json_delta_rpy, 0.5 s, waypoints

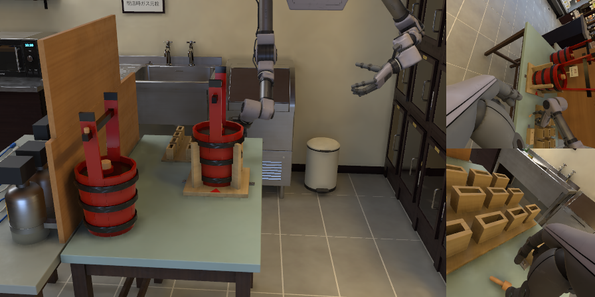R 282 -328 42, 2 -6 -100, -91 -41 0, 21, tips 15 22 124, 23 72 125, 5 43 74, -11 40 66, -27 37 60. L 278 163 362, -29 -95 -8, -72 16 67, 96, tips 15 12 123, 26 -105 124, 5 -106 125, -16 -106 122, -40 -102 103. Base. Camera 2235 -169 795, -93 -10 -37, -11 99 0

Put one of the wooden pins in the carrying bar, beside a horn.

{"right": {"position": {"x": 0.5, "y": 5.4, "z": -36.5}, "rotation": {"roll": 0.5, "pitch": 0.1, "yaw": -1.1}, "thumb": {"thumb_x": 0.1, "thumb_y": -0.2, "thumb_z": 0.0}, "index": {"index_x": -0.2, "index_y": 0.1, "index_z": 0.0}, "middle": {"middle_x": 0.0, "middle_y": 0.0, "middle_z": -0.1}, "ring": {"ring_x": 0.0, "ring_y": 0.0, "ring_z": 0.1}, "little": {"little_x": 0.0, "little_y": 0.0, "little_z": 0.1}}, "left": {"position": {"x": 0.2, "y": 0.1, "z": 0.1}, "thumb": {"thumb_x": -0.1, "thumb_y": -0.1, "thumb_z": 0.0}, "index": {"index_x": 0.0, "index_y": 0.1, "index_z": 0.0}, "middle": {"middle_x": 0.0, "middle_y": 0.1, "middle_z": 0.0}}, "base": {"forward": 0.2, "left": 0.0, "turn_left": 0.0}}
